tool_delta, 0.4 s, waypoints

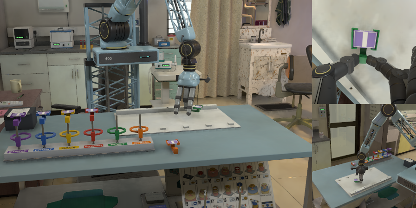R 153 473 1646, -1 100 -2, -35 -2 -94, 10, tips 0 -20 174, 30 108 170, 0 13 175, -30 105 172. Base. Camera 524, 0 27 96, 100 1 0

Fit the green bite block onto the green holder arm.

R475584466500502459490t500519492i500501500m500475488r500492504 B500500500
